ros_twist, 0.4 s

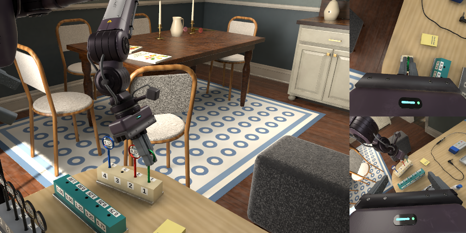R 500 -76 315, 32 73 -60, 85 -51 -17, 110. L 597 178 113, 48 9 -87, 17 -99 0, 5. Camera 1052 -304 520, -57 72 -41, 78 63 3

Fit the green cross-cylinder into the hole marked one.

right_twist: {linear: {x: 0.000, y: 0.000, z: 0.000}, angular: {x: 0.00, y: 0.00, z: 0.00}}
right_gripper: {position: 0.110}
left_twist: {linear: {x: 0.001, y: 0.001, z: 0.000}, angular: {x: 0.00, y: -0.01, z: 0.00}}
left_gripper: {position: 0.024}
